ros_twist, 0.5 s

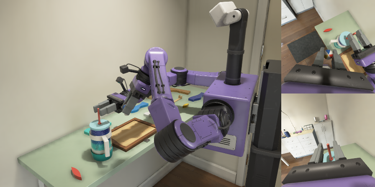R 510 315 217, 36 93 -10, 93 -36 0, 34. L 366 342 261, 43 31 -85, 59 -81 0, 27. Base. Camera -101 1101 659, 44 -82 -36, -89 -46 -3

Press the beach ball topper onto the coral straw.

right_twist: {linear: {x: -0.036, y: -0.161, z: 0.025}, angular: {x: -0.07, y: 0.07, z: -0.08}}
right_gripper: {position: 0.034}
left_twist: {linear: {x: 0.139, y: -0.033, z: 0.002}, angular: {x: 0.01, y: 0.01, z: -0.33}}
left_gripper: {position: 0.018}
cmd_vel: {linear: {x: 0.000, y: 0.000}, angular: {z: 0.000}}
